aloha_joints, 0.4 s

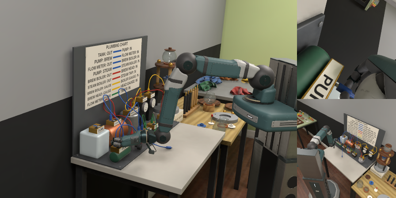R joints 14 76 96 -76 -82, 684 -188 112, 62 -77 -18, 78 62 5, 0, tips 18 35 106, 19 56 108, 7 45 63. Torso joints 779. Base. Camera 965 1376 777, -26 -93 -27, -97 25 6
[0.246, 1.331, 1.682, -1.330, -1.423, 0.00, 0.018, 0.035, 0.106, 0.019, 0.056, 0.108, 0.007, 0.045, 0.063, 0.779, 0.000, 0.000, 0.000]

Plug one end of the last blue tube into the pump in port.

[0.249, 1.356, 1.661, -1.325, -1.426, 0.01, 0.022, 0.062, 0.088, 0.025, 0.031, 0.088, 0.007, 0.045, 0.064, 0.779, 0.000, 0.000, 0.000]
